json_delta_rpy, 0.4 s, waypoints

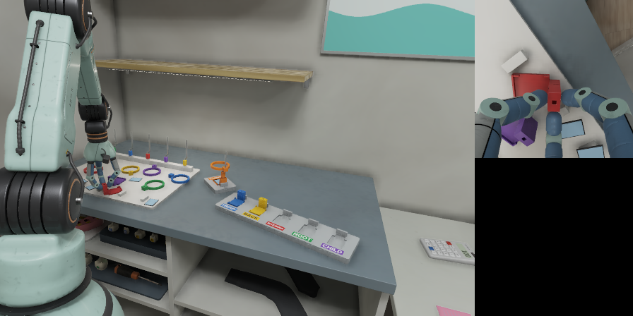R 344 215 44, 0 -1 -100, -41 91 -1, 19, tips 0 -16 147, 15 9 147, -16 9 146. Base. Camera -365 -470 487, 89 28 -35, 31 -95 4

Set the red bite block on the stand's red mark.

{"arm": {"grip": 0.08, "thumb": {"thumb_x": 0.0, "thumb_y": 2.3, "thumb_z": -0.8}, "index": {"index_x": -1.8, "index_y": -1.3, "index_z": -0.8}, "middle": {"middle_x": 6.1, "middle_y": -4.1, "middle_z": 0.1}}}
